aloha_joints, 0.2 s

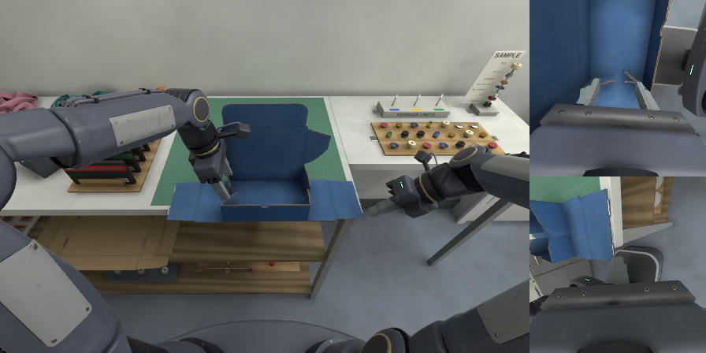R joints 34 14 9 106 16 61 -33, 399 -277 842, 11 57 -81, 2 -82 -58, 0. L joints -15 22 4 96 -10 63 -67, 447 94 896, 2 -22 -98, -100 0 -2, 64. Torso joints 367. Base. Head 0 49. Camera 47 -1 1378, 66 0 -75, 0 -100 0
[-0.257, 0.389, 0.064, 1.682, -0.173, 1.100, -1.177, 0.59, 0.590, 0.251, 0.159, 1.858, 0.281, 1.067, -0.579, 0.00, 0.367, 0.000, 0.000, 0.000, -0.002, 0.854]

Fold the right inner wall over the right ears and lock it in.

[-0.252, 0.411, 0.058, 1.689, -0.176, 1.090, -1.175, 0.60, 0.602, 0.286, 0.152, 1.877, 0.287, 1.016, -0.605, 0.00, 0.366, 0.000, 0.000, 0.000, -0.002, 0.854]
